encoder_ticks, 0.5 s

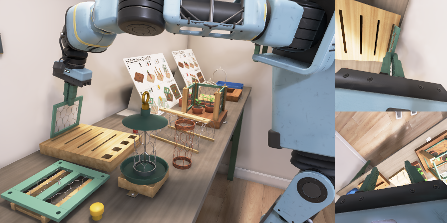R joints 130 66 -108 130 105 -90 61, 330 -290 1122, 0 -1 -100, -1 100 -1, 66. L joints 110 58 -117 65 95 -63 -57, 559 548 995, 22 11 -97, 88 42 24, 5. Torso joints 507. Base. Camera -199 844 1225, 67 -67 -32, -69 -72 4
3528,2803,822,3524,3241,1020,2741,66,3298,2706,715,2789,3129,1328,1398,5,507,0,0,2048

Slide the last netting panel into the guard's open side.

3530,2803,823,3525,3242,1019,2741,66,3389,2718,701,2907,3124,1241,1582,6,506,0,0,2048
